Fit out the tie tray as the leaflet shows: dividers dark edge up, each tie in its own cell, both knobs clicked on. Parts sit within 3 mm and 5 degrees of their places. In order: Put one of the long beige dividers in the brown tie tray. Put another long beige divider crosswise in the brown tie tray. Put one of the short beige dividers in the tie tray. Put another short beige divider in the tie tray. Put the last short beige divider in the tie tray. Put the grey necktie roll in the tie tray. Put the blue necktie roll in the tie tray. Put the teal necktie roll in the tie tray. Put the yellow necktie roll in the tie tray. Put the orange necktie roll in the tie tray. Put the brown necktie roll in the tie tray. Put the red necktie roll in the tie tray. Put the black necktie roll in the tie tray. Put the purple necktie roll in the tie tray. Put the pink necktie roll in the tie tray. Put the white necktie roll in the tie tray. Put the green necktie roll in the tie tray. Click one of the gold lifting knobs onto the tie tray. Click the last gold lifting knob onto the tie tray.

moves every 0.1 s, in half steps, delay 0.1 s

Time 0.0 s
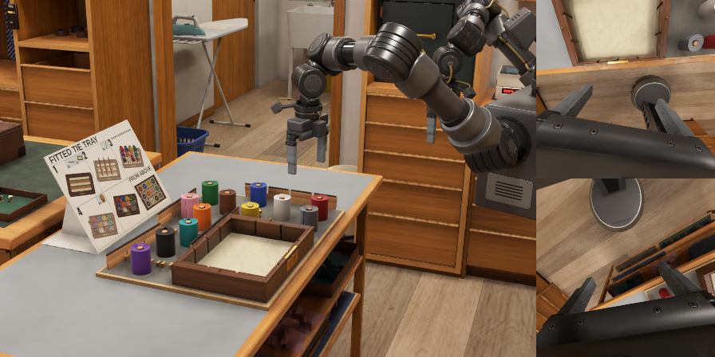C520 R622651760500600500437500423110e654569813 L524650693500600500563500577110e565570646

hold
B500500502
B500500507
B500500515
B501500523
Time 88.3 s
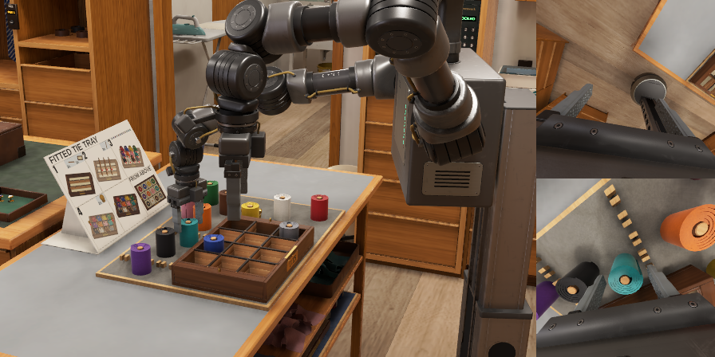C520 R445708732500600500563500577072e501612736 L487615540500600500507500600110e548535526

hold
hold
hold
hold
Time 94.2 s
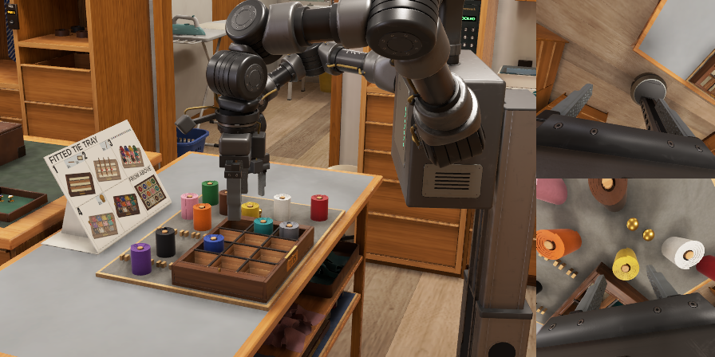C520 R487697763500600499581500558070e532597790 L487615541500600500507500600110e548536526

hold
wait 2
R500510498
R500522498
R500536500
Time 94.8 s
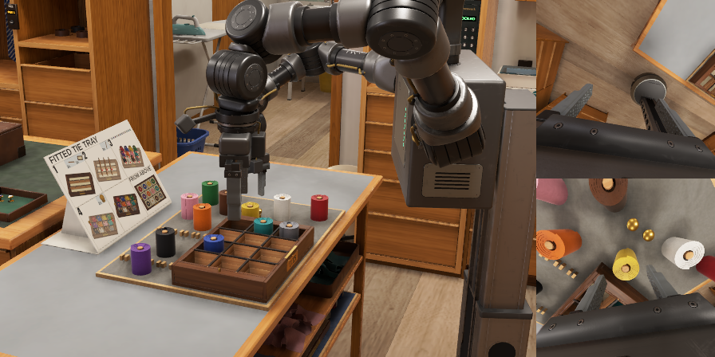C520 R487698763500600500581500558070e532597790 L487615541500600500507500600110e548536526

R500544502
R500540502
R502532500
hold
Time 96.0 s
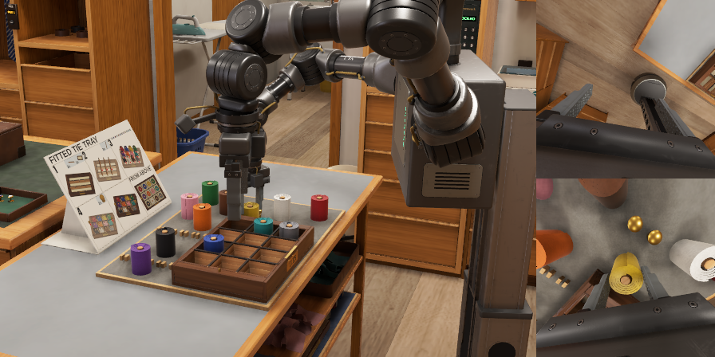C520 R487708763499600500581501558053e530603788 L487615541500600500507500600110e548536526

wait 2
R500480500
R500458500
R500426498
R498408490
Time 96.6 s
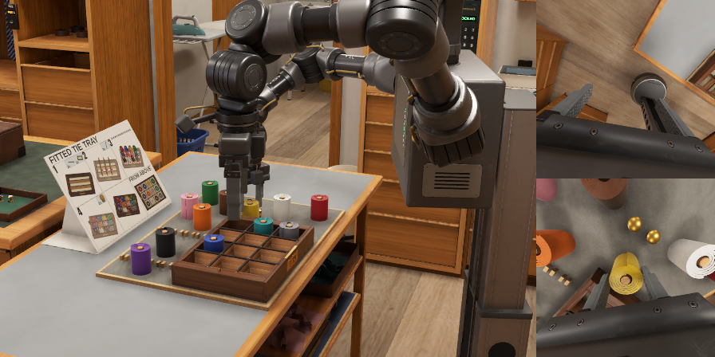C520 R486706763499600500581501558053e531601789 L487615541500600500507500600110e548536526

R490418465e487452486
R479444437e464464466
R471476412
R464496397
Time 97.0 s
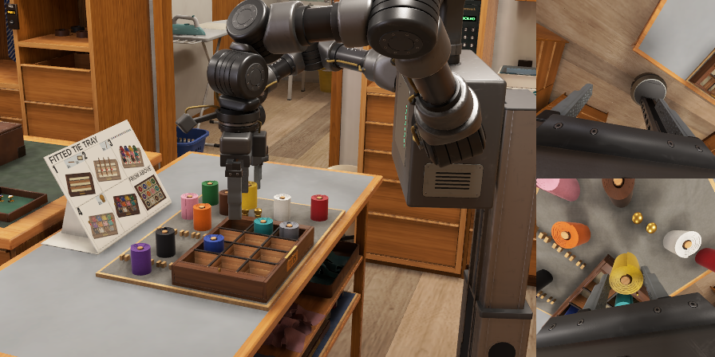C520 R485689756499600500581501558053e529592787 L487615541500600500506500600110e548535526

R464508393
R464506395
R466506396
R467506398e446506420
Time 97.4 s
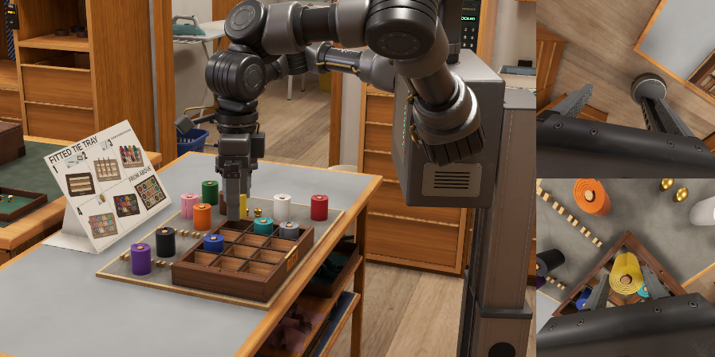C520 R477689735500600500581500558053e517594774 L487615540500600500507500600110e548535526

R474504417 Le500500500
R480502441
R491502473
hold
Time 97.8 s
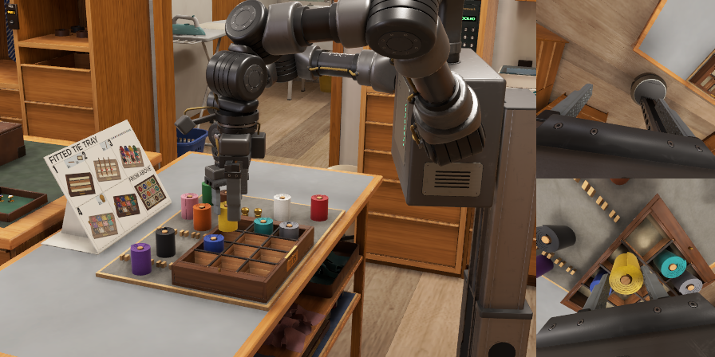C520 R472691718500600500581500558053e508596760 L487616540500600500507500600110e548535526

R502500502
hold
hold
hold
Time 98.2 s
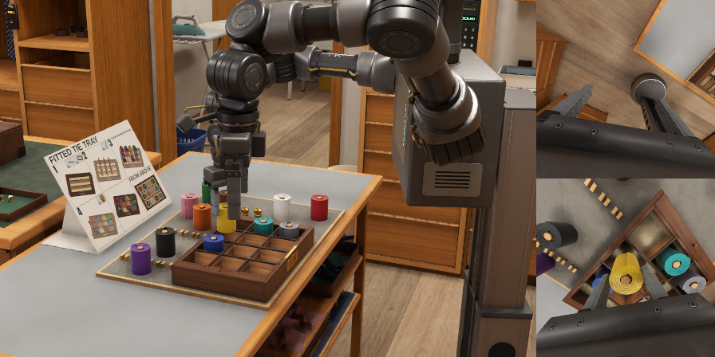C520 R472690717499600500581501558053e508596759 L487615541500600500507500600110e548535526

R500520498
R500542500
R500560500e494532487
R500562502
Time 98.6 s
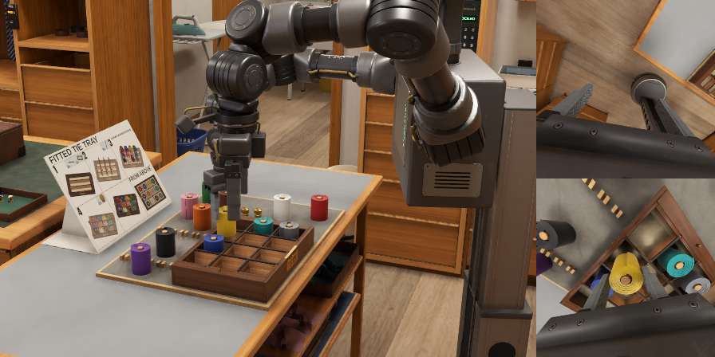C520 R472694716499600500581501558053e507598758 L487615540500600500507500600110e548535526

R500552500
R502536500
R500518500500500502500
R502506500500500502511
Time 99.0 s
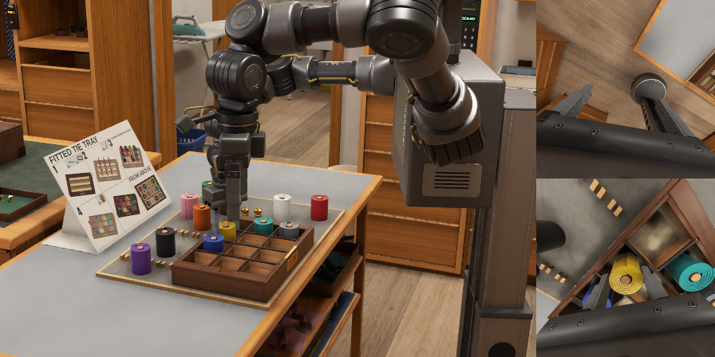C520 R471705717500600500581501558053e507604756 L487615541500600500507500600110e548535526

R500500500
hold
hold
hold
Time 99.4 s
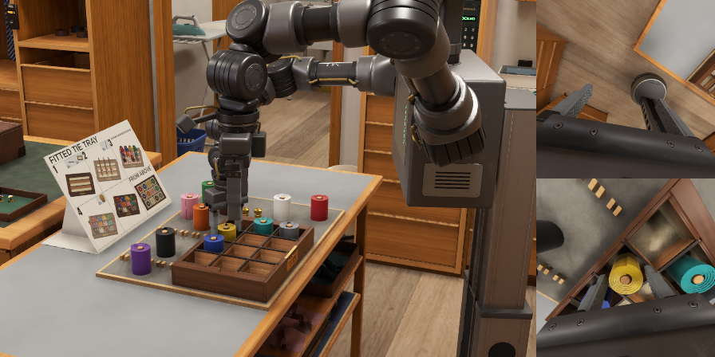C520 R472706717499600500581501558064e507605756 L487615541500600500507500600110e548535526

hold
R502482500
R500466502
R495448509
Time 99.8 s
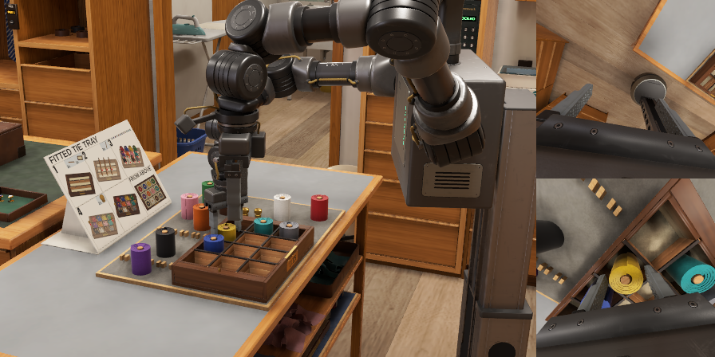C520 R472705717499600500581501558064e507604756 L487615540500600500507500600110e548535526

R491444522500500498508
R477460546
R468486574
R460504590
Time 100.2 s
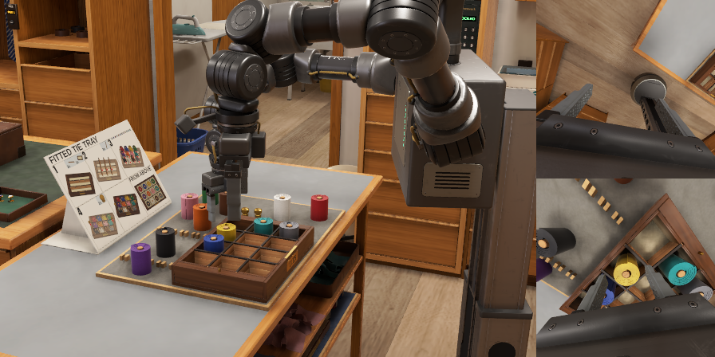C520 R469695721499600500581501558072e508598760 L487615540500600500507500600110e548535526

R457508594
R457508596
R459506596
R459506594
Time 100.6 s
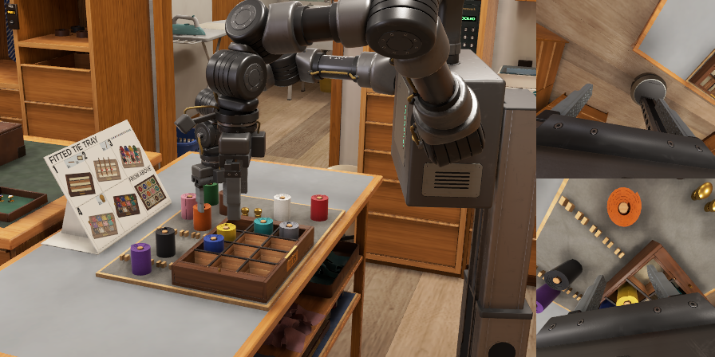C520 R461696740500600499581501558072e510599764 L487615541500600500507500600110e548535526

R460506588
R467506570502500500500
R476504549
R490502522
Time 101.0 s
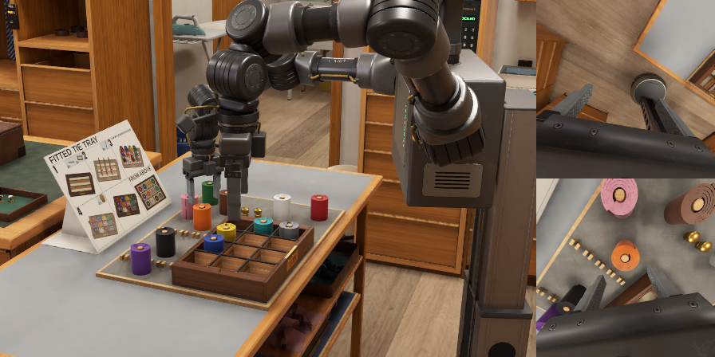C520 R453697757500600499581500558072e509601762 L487615541500600500507500600110e548535526

hold
hold
R500498500
hold
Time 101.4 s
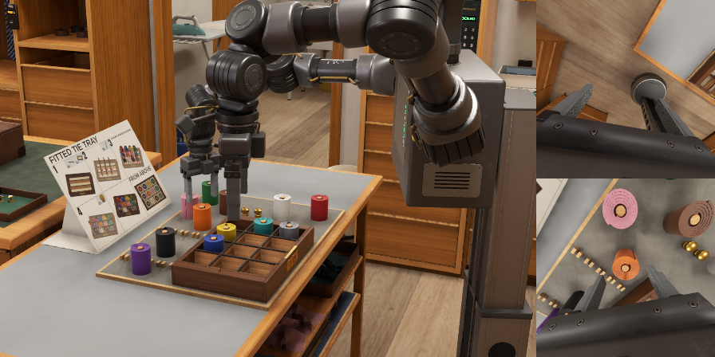C520 R452697760500600500581500558072e509602760 L487615540500600500507500600110e548535526

hold
hold
hold
hold
R500510500
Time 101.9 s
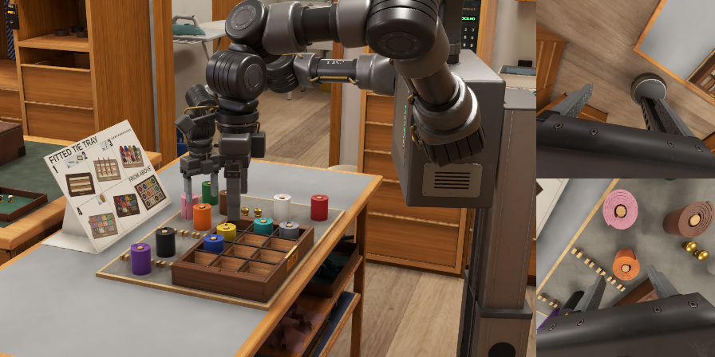C520 R452697760500600500581500558072e509602760 L487615541500600500507500600110e548535526

R498522502
R498538502
R498544500
R502542500
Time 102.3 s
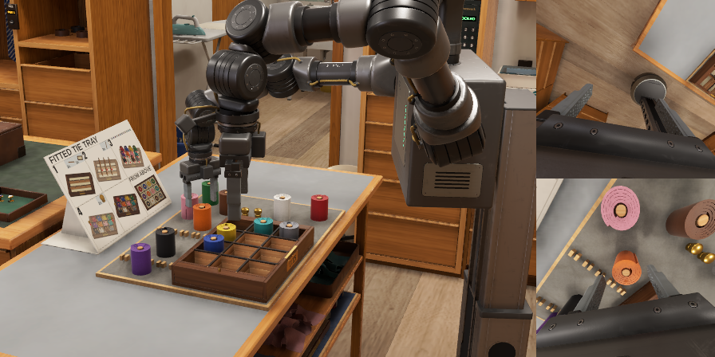C520 R451702760500600500581500558072e508605758 L487615541500600500507500600110e548535526

R500530500
R500516500
hold
hold
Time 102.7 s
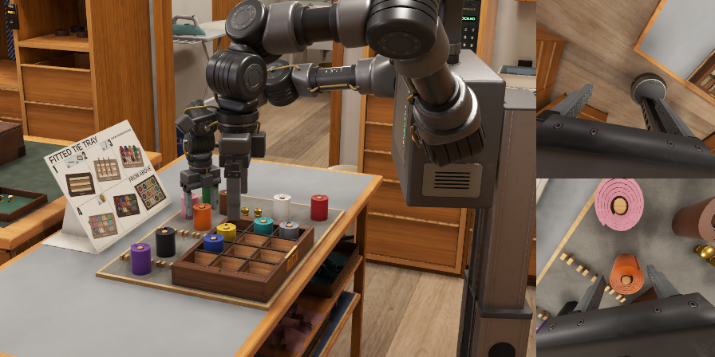C520 R451708760500600500581500558072e507611756 L487615541500600500507500600110e548535526

R500500500500500500471
hold
hold
R500498502
hold
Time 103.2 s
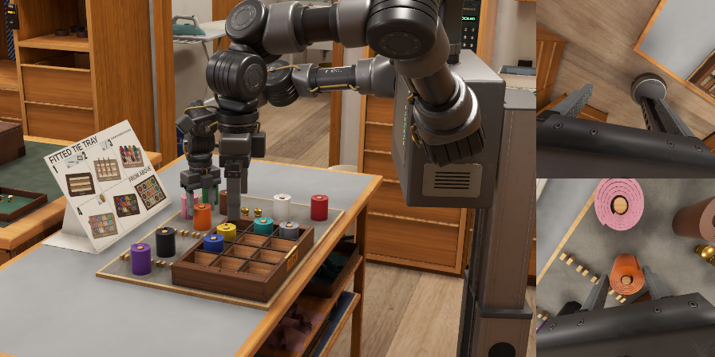C520 R451708760500600500581500558054e507611756 L487615541500600500507500600110e548535526

hold
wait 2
R500478500
R502454498e503456518
R506422487
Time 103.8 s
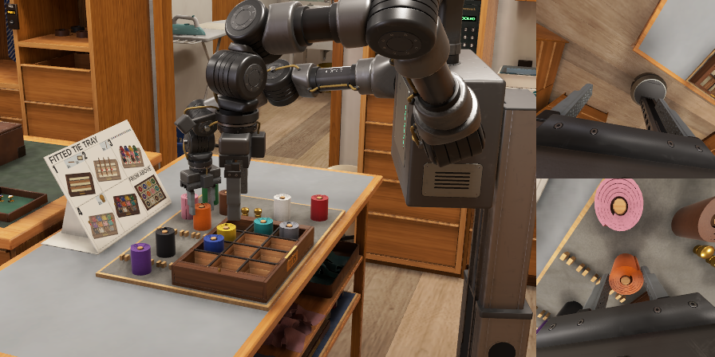C520 R451707760500600500581500558053e507610756 L487615541500600500507500600110e548535526

R515406471
R527416443
R539440416
R545468397
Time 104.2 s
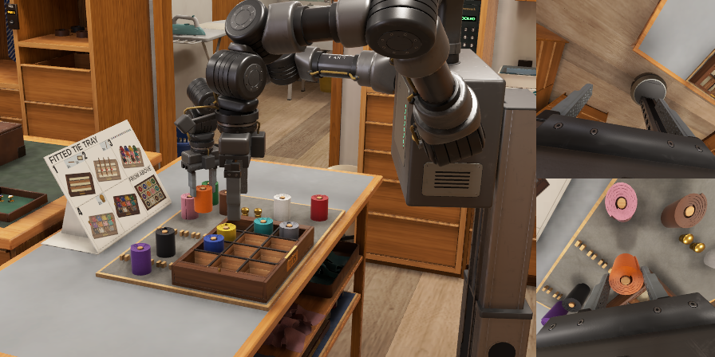C520 R454691755499600500581500558053e510596763 L487615541500600500507500600110e548535526

R547486395
R548496390
R550496388e488492480
R550494390
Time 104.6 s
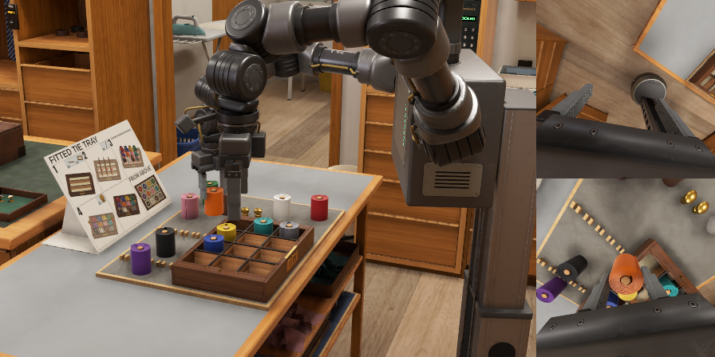C520 R463686734499600500581500558053e511593764 L487615541500600500507500600110e548535526

R550494390
R548494388
R548496390e474492443
R545500395e474482431
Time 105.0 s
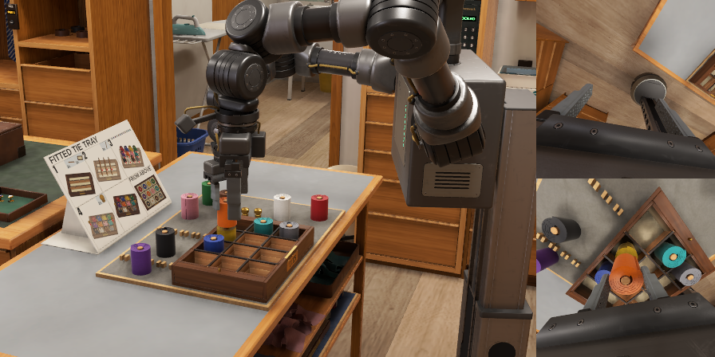C520 R473685712500600500581500558053e507592756 L487615541500600500507500600110e548535526

R543506404e477492433
R532524436e484516454
R515530467e491524473
R505528491
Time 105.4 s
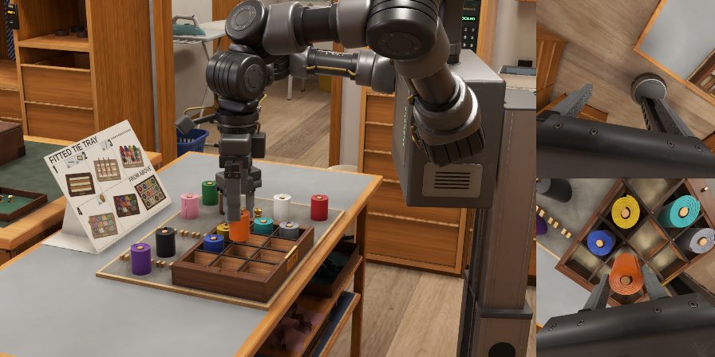C520 R482687693500600500581500558053e502591744 L487615540500600500507500600110e548535526

hold
hold
hold
hold
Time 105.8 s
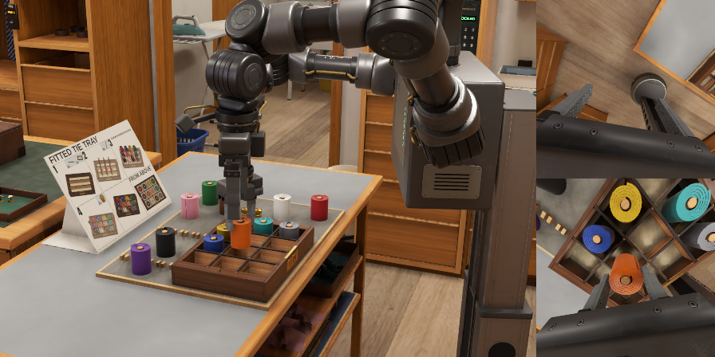C520 R482690692500600500581500558053e502594742 L487615541500600500507500600110e548536527

hold
hold
hold
hold
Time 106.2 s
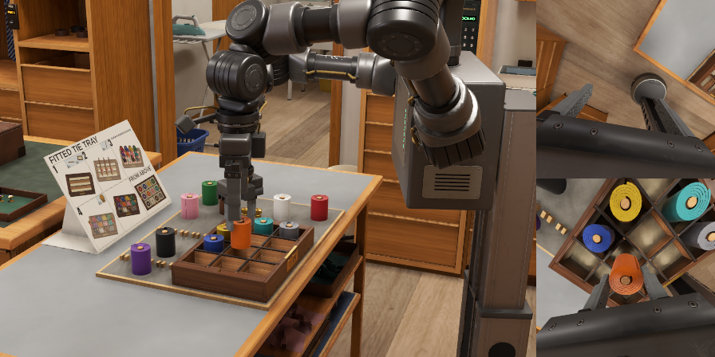C520 R482690692500600500581500558053e502594742 L487615540500600500507500600110e548536527

hold
R502518500
R502540500
R500560502
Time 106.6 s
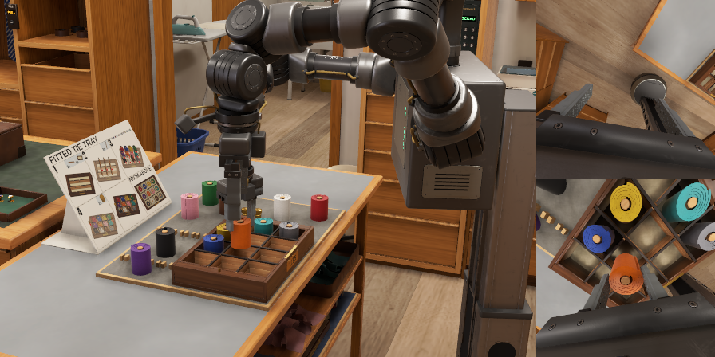C520 R482691692500600500581500558053e502595742 L487615540500600500507500600110e548536527

R500564502
R500552500
R500536500
R500518500
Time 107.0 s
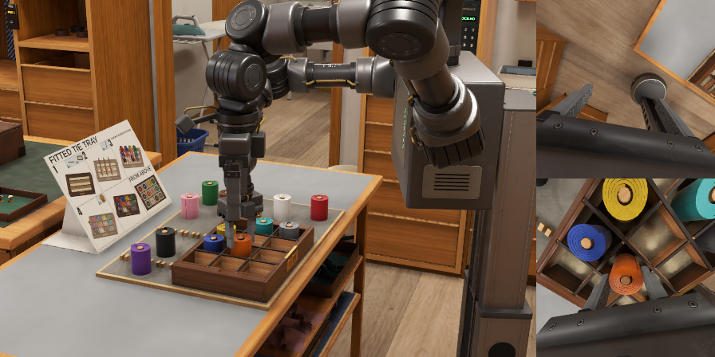C520 R482703692500600500581500558053e501603741 L487615541500600500507500600110e548536527

R502506500500500502512
hold
hold
hold
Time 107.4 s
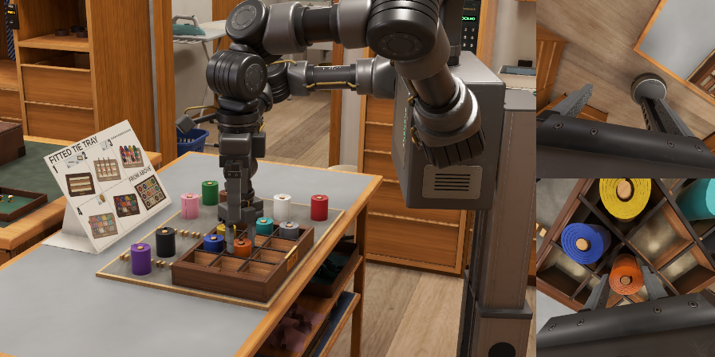C520 R482705692499600500581500558055e501605741 L487615540500600500507500600110e548536527

hold
hold
R500480500
R500460502
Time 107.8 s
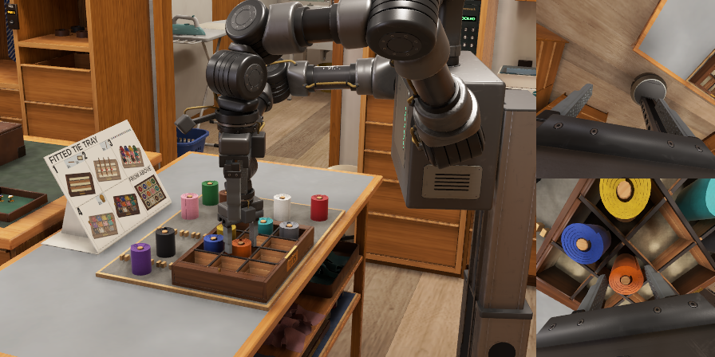C520 R482705692499600500581500558065e501605741 L487615540500600500507500600110e548536527

R499444508
R497444521500500500507
R493462554e514464546
R490488585e523480563
